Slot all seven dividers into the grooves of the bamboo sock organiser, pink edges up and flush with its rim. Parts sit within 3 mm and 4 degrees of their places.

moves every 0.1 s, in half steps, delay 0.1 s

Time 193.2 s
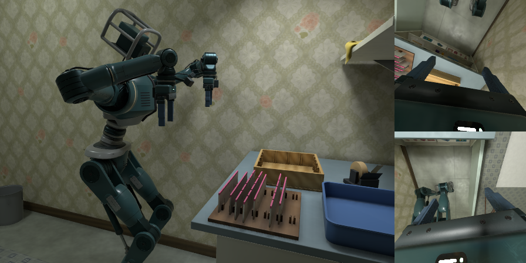C510 R474534487501600500486500401110e411504455 L514526584501600499514501599110e501481658

hold
B501500497
B504498490
B507497479
B511495468
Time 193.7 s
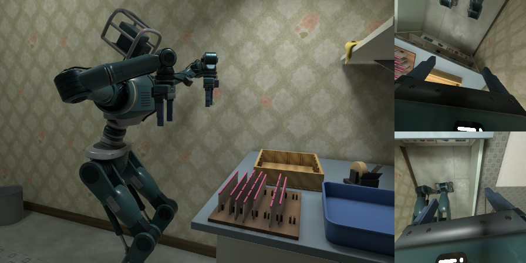C510 R473533486501600500484500401110e410504454 L515526581501600499516501599110e503481656

B514494458
B517492450
B519491442
B522489434
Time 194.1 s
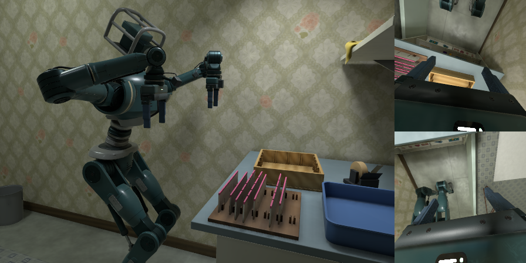C510 R466534476501600500473500404110e399504452 L518526566500600499527501596110e515481642

B524488430
B525487426
B526487422
B526487421
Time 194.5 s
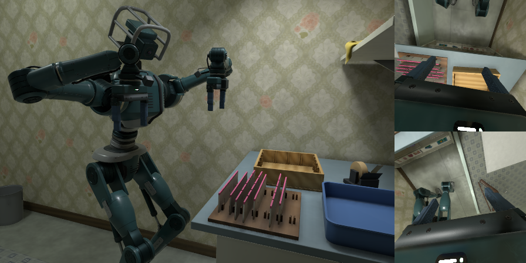C510 R447534458501600500450500413110e379504451 L520526533500600499549501587110e533481611

B526487421
B525487423
B524488426
B523489430
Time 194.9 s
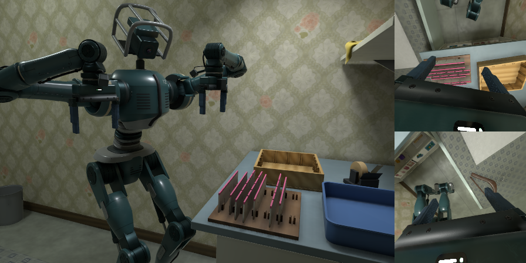C510 R425534446501600500431500427110e357504455 L513526501500600499569501573110e544481574

B522489435
B520490442
B517492450
B513494459
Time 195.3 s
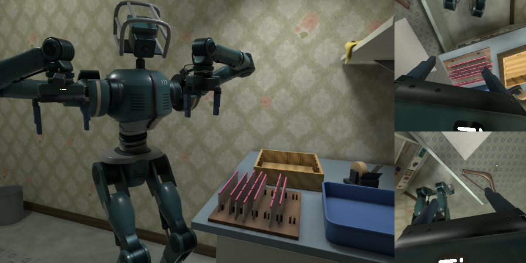C510 R405534439501600499419500442110e339504462 L503526477500600499581501559110e547480541

B510495468
B507497478
B504499489
hold
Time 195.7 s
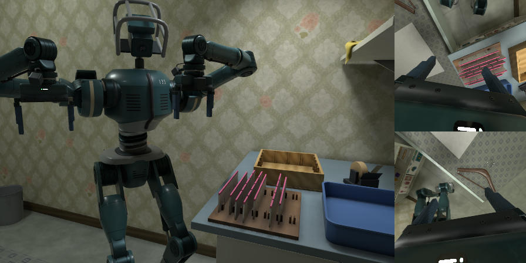C510 R396534438500600499414500449110e331504467 L496526467500600499586501551110e546480525

hold
hold
hold
hold
L503502501500498500460
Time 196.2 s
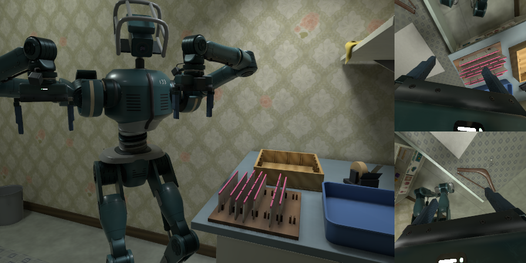C510 R396534438500600499414500449110e331504467 L496526468500600499586501551110e546481524

L514514498500492500460
L529526496500482500460
L540534496500464500460
L544538496500448500460
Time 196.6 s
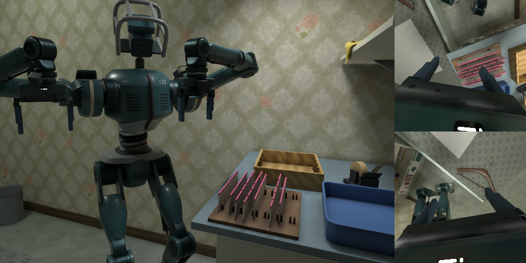C510 R396534438500600499414500449110e331504467 L500529467500600499582501557090e548482525

L547540497500436500460
L549542496499432498460
L550544495501430497460e514506516
L551544493500428500460
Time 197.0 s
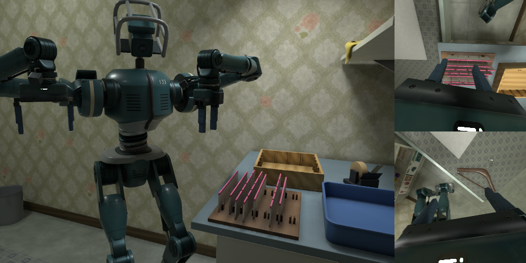C510 R396534438500600499414500449110e331504467 L510537466500600499549501587054e552485529

L550542494500430500467
L550544495500430500500
L550544495499430498500
L552546495499430498500
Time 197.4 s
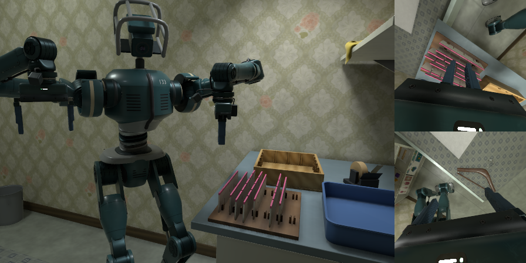C510 R396534438500600499414500449110e331504467 L521547465500600500498500600018e555488532

L550544495500430500500
L550544495500430500500e508512508
L550544495500428500500
L550542494499430498500
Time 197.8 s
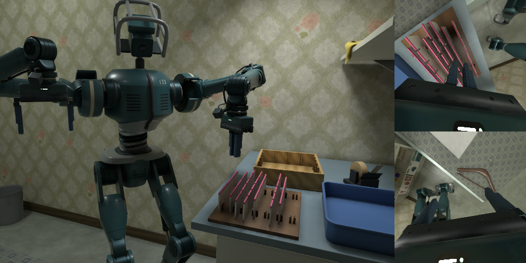C510 R396534438500600499414500449110e331504467 L532557463500600500447500585012e557492534

L548540494499436498500
L542536497500444500500
L536532497500458500500
L527526497499474498500
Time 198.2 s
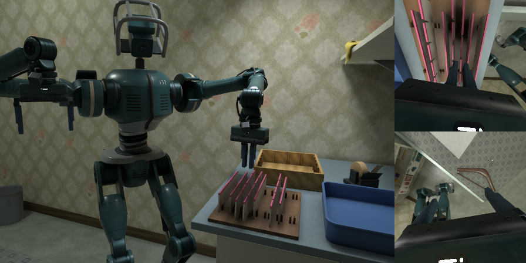C510 R396534438500600499414500449110e331504467 L542566462500600500413500550012e559496534

L517514499499488498500
L506504499500496500500
hold
hold
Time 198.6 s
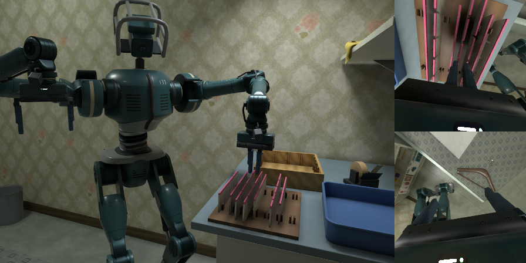C510 R396534438500600499414500449110e331504467 L546569462500600500408500539012e559498534

L498514496
L501530493
L501540493498500501500
L499542494
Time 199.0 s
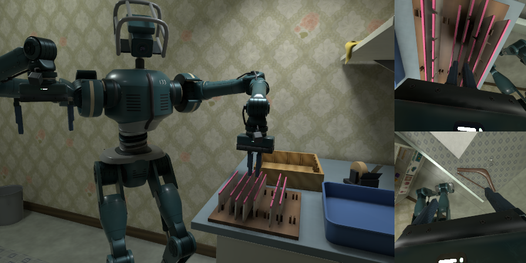C510 R396534438500600499414500449110e331504467 L546571461500600500408500539012e559500533

L498542496
L499536498
L500530500
L501522502
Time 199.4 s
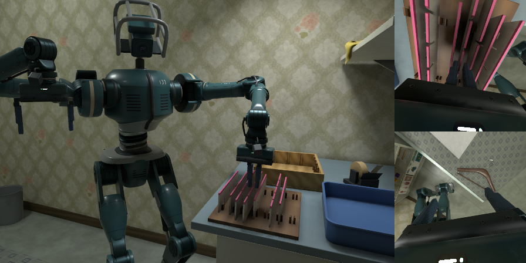C510 R396534438500600499414500449110e331504467 L546581460499600499408500539012e558504532

L500512500
hold
L500500500
hold
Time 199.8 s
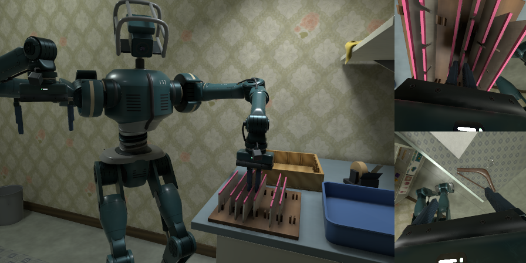C510 R396534438500600499414500449110e331504467 L546584460499600499408500539012e558506531

L500500500500500500488
hold
hold
hold
L500498500
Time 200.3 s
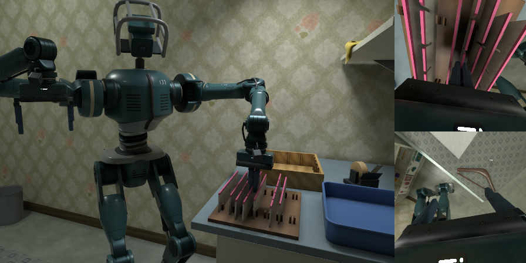C510 R396534438500600499414500449110e331504467 L546584460499600499408500539003e558506531

L500486500
L502468499e499476503
L502446499
L501428502
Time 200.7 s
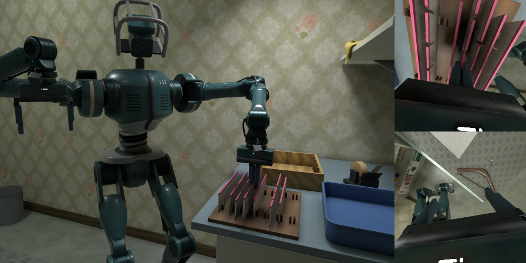C510 R396534438500600499414500449110e331504467 L546579460500600499408500539003e558503532

L507416512
L516414526500492500500
L529440546500470500500
L540470561502448499500
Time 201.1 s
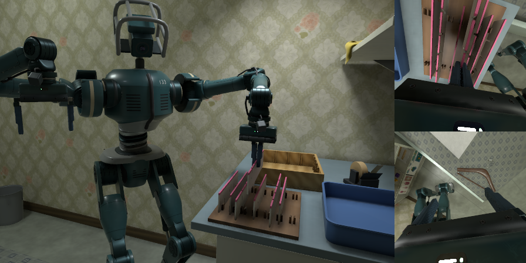C510 R396534438500600499414500449110e331504467 L549562464500600498406500534003e560495537

L543490564503436501500
L543496562500430500500
L539498559500428500500e515492559
L539500559502428499500
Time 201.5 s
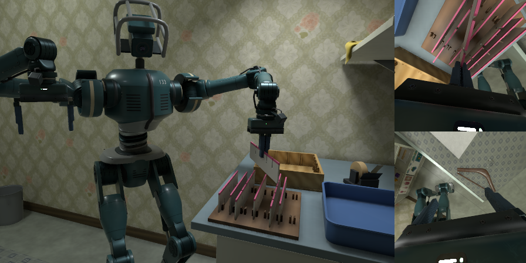C510 R396534438500600499414500449110e331504467 L558560478500600498401500486003e565493551

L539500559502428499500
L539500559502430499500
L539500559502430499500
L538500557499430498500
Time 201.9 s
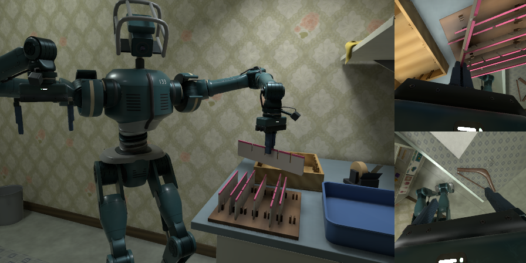C510 R396534438500600499414500449110e331504467 L567560491500600499422500437003e567493564

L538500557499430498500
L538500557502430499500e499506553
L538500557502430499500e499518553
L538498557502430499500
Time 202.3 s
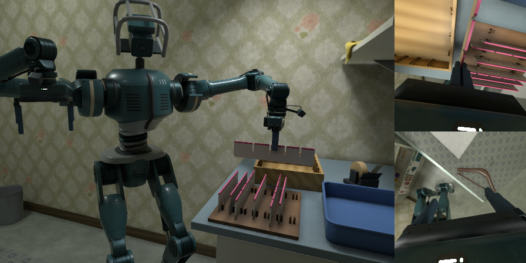C510 R396534438500600499414500449110e331504467 L575560503501600499466500406003e568495577

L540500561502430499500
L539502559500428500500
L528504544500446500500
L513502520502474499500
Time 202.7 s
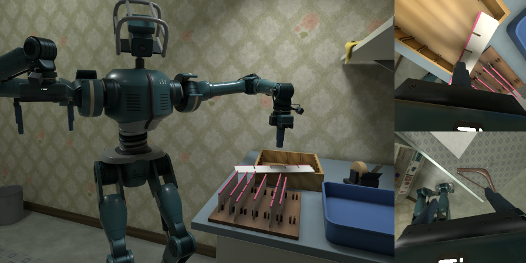C510 R396534438500600499414500449110e331504467 L583560516500600500517499401000e567501588

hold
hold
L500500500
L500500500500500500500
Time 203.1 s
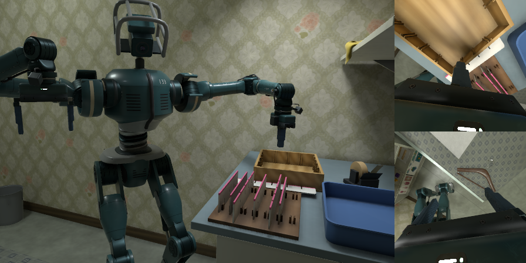C510 R396534438500600499414500449110e331504467 L584560517501600500523500403000e566502590

hold
hold
L510506489500494500500
L522512480500488500500
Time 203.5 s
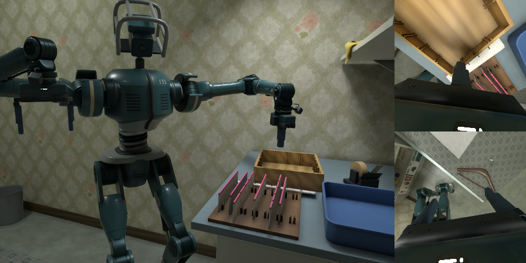C510 R396534438500600499414500449110e331504467 L584560517501600500524500403000e566502590

L528516475500480500500
L529514472499474498500
L530516469499470498500
L532518468499466498500
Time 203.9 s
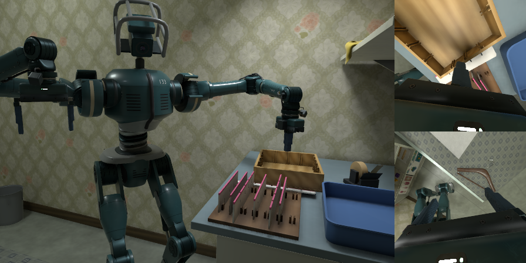C510 R396534438500600499414500449110e331504467 L591563511501600500539500408000e568500583

L534518468499464498500
L536518467497464499500
L534518468497466499500
L534518468500466500500
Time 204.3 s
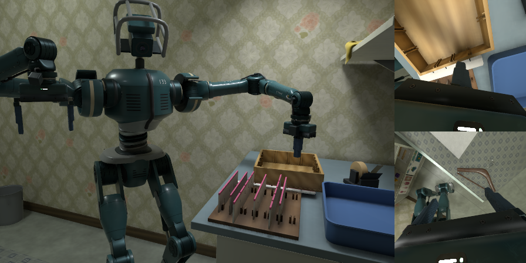C510 R396534438500600499414500449110e331504467 L598567504501600500562499422000e569500574

L534518468500464500500
L533518466499464498500
L534516468499466498500
L534516468499466498500
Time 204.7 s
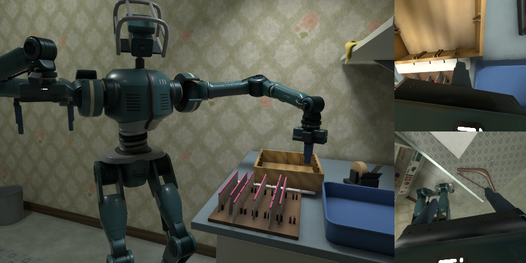C510 R396534438500600499414500449110e331504467 L605571496501600500581499441000e568502562

L530516469499468498500
L527516473499472498500
L525512478499480498500
L522510481501486497500
